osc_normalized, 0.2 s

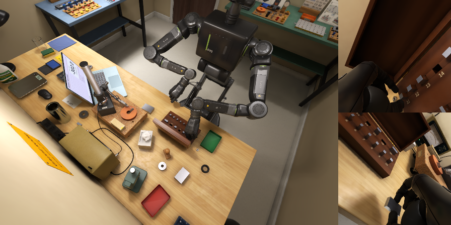R 351 -101 804, 6 -24 -97, 100 0 6, 8, tips 17 30 107, 18 61 109, 7 45 66, -10 42 59, -22 41 54. L 516 157 816, 1 38 -93, -100 -5 -3, 6, tips 16 -32 124, 15 -62 125, 6 -43 73, -10 -41 66, -22 -39 59. Base. Camera 943 254 1712, -45 -30 -84, -60 80 4

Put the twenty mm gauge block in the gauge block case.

[0.002, 0.007, 0.027, 0.062, 0.002, -0.021, 0.92, 0.000, 0.000, 0.000, 0.000, 0.000, 0.000, 0.000, 0.000, 0.000, 0.000, 0.000, 0.000, 0.000, 0.000, 0.000, -0.012, -0.016, 0.090, -0.014, 0.022, -0.087, 0.79, -0.004, 0.009, 0.000, -0.003, -0.010, 0.000, 0.000, 0.000, 0.000, 0.000, 0.000, 0.000, 0.000, 0.000, 0.000, 0.000, 0.000, 0.000]
